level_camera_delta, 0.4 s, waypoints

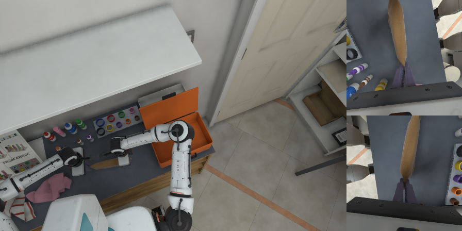R -247 1210 281, 0 100 0, -22 0 97, 6. L -452 1210 234, 1 100 0, 22 -1 -98, 6. Base. Camera 1281, 0 91 40, 100 1 0

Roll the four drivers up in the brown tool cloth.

R500508500493500498498 L500508500493500498499 B500500500
